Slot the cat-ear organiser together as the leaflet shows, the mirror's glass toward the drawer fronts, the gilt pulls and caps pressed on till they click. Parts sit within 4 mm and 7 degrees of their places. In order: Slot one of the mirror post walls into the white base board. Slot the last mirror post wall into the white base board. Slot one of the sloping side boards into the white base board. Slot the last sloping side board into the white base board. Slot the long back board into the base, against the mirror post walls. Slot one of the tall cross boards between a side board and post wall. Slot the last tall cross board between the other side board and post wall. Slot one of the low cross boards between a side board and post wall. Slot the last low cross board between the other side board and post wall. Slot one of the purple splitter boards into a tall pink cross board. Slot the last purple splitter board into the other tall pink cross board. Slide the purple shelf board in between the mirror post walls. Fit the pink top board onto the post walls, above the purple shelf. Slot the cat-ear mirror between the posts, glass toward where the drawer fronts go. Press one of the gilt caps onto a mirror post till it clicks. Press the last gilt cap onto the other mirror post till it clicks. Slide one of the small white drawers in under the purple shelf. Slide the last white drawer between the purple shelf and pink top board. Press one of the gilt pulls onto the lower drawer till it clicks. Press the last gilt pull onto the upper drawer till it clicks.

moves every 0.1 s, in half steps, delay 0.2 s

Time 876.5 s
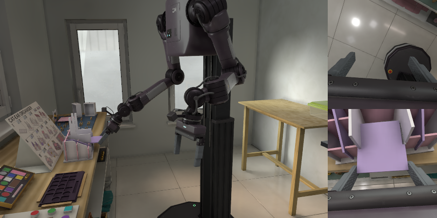C513 R405613564436576488482500598100e514530603 L516589442485599491450500586110e574522510

R486498498
R486498500
R490498499
R492498501
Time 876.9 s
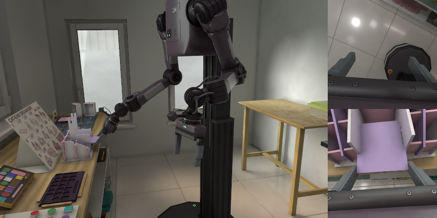C513 R402613563436576488481500598100e511531602 L516588442485599491450500586110e575522510

R494500501
hold
hold
R502498502
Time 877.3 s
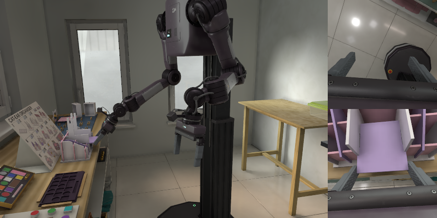C513 R401613563436576488482500598100e510531602 L516589442485599491450500586110e574522510

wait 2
R504498502
R506500503
R506500503
R506498503
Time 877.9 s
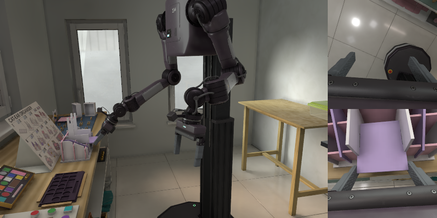C513 R401613563436576488482500598100e510531602 L516588442485599491450500586110e575522510

hold
hold
hold
hold
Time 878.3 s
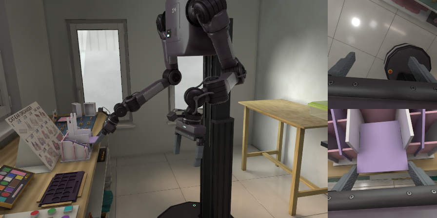C513 R402613563436576488482500598100e511531602 L516589442485599491450500586110e575522510

hold
R496500500
R488500499
R486500498500500498500
R486500498
R490500499
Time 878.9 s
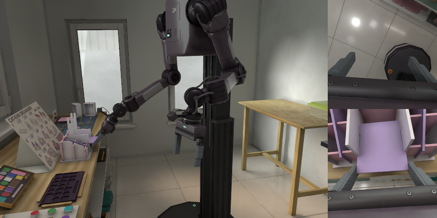C513 R400613562436576488482500598100e509531602 L516588442485599491450500586110e575522510

R494500501
R496500500
R496500500
hold
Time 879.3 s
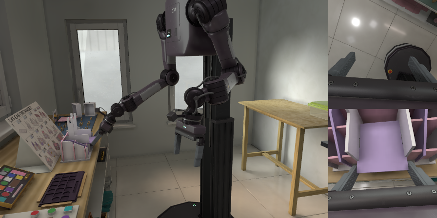C513 R398613562436576488481500598100e507531601 L516589442485599491450500586110e575522510

hold
hold
R500500502500500500511
hold
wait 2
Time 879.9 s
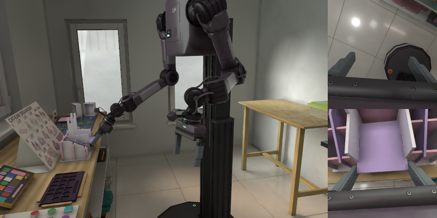C513 R397613562436576488481500598100e507531601 L516589442485599491450500586110e575522510

R506498501
R518496502
R527496503
R527498505
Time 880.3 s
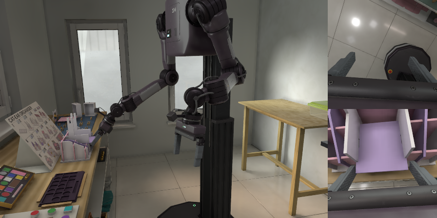C513 R398613562436576488481500598110e508531601 L516588442485599491450500586110e575522510

R519500504
R508500503
hold
R500498502500500500460
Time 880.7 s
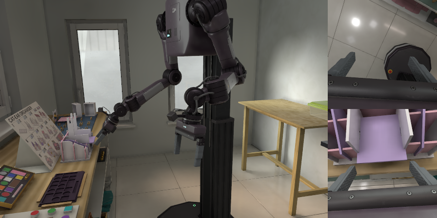C513 R403613563436576488481500598110e512531602 L516588442485599491450500586110e575522510

hold
hold
hold
hold
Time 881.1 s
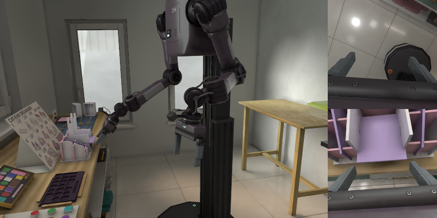C513 R403613563436576488481500598106e512531603 L516589442485599491450500586110e575522510

hold
hold
hold
hold
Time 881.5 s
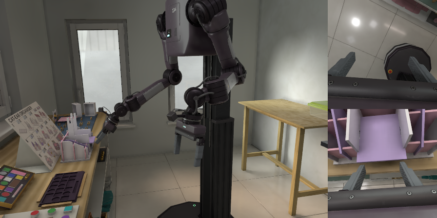C513 R403613563436576488481500598070e512531603 L516588442485599491450500586110e575522510

R496498500
R490500499
R488500497
R488498497
R490498499
R490498499
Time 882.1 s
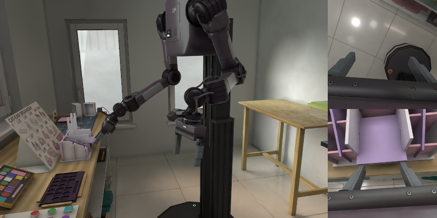C513 R400613563436576488481500598070e509531602 L516588442485599491450500586110e575522510

R490498499
R490498499
R492500499
R494500499
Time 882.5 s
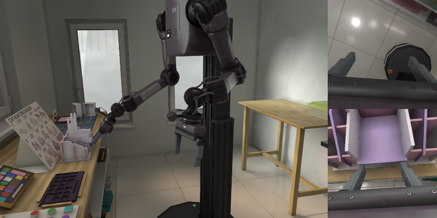C513 R398613562436576488481500598070e507531601 L516588442485599491450500586110e575522510

hold
R498498500
hold
hold
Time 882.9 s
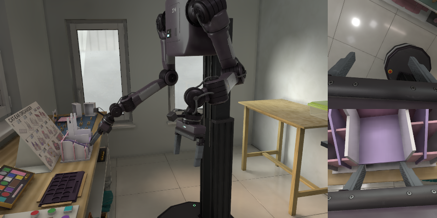C513 R396613562436576488481500598070e506531600 L516588442485599491450500586110e575522510

R519488504
R535474506
R539454508504494500500
R531440504510488499494
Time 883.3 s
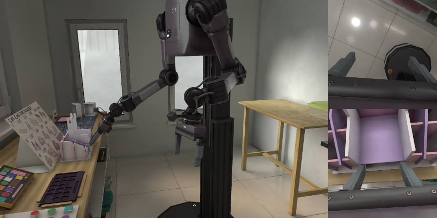C513 R399611562437576488481500598070e510531602 L516589442485599491450500586110e575522510

R518452498522478495500
R505472491531468492489
R499480490537460492500
R499478490541456491488
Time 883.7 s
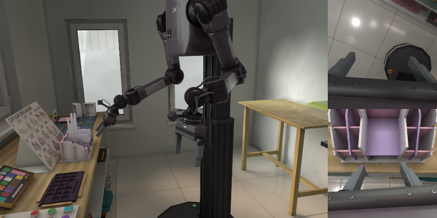C513 R404601562440579489469489594070e512530609 L516588442485599491450500586110e574522510

R503476490543456491500
R505476491541456491495
R503476492541456491500
R501476490541456491495
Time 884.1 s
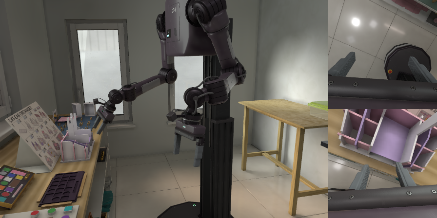C513 R404596560448585497439465572049e501529616 L516588442485599491450500586110e575522510

R501476490543456491500
R501476492543456491495
R501474492541458491500
R501474490541458489495
